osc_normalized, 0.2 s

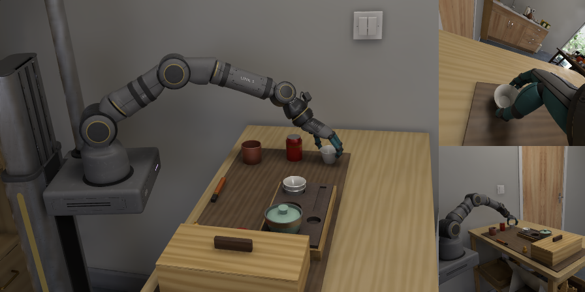R 706 74 46, 23 25 -94, 73 -69 0, 55, tips 13 6 104, 18 74 105, 4 73 105. Base. Camera 576 -1406 767, -12 90 -42, 99 9 -8

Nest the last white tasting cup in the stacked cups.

[0.000, 0.000, 0.000, 0.000, 0.000, 0.000, 0.09, 0.000, 0.016, 0.000, 0.000, -0.009, 0.000, 0.000, -0.014, 0.000, 0.000, 0.000, 0.000]
